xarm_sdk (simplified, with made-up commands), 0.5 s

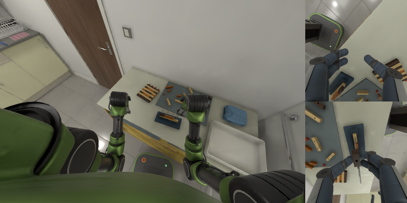R 443 -98 208, 1 16 -99, -98 20 2, 12, tips 0 -14 145, 12 14 147, -12 16 146. L 414 268 156, 0 0 -100, 92 39 0, 35, tips 0 27 146, 12 -25 147, -12 -26 147. Base. Camera 101 15 801, 53 11 -84, 21 -98 0
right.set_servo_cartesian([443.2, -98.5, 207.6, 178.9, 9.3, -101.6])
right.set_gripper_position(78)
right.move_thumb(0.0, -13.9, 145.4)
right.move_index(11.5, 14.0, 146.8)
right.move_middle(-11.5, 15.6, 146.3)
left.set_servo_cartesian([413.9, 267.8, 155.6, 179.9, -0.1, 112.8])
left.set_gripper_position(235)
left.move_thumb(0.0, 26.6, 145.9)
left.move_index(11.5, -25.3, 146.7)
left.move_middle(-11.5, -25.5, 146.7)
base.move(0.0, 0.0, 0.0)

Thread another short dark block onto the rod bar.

right.set_servo_cartesian([443.2, -100.9, 131.9, 179.0, 29.5, -101.9])
right.set_gripper_position(0)
right.move_thumb(0.0, -8.6, 143.5)
right.move_index(11.5, 10.3, 145.1)
right.move_middle(-11.5, 13.3, 145.6)
left.set_servo_cartesian([413.7, 267.4, 155.8, 180.0, -0.1, 112.8])
left.set_gripper_position(239)
left.move_thumb(0.0, 27.3, 145.9)
left.move_index(11.5, -25.0, 146.6)
left.move_middle(-11.5, -25.6, 146.7)
base.move(-0.1, 0.0, 0.0)
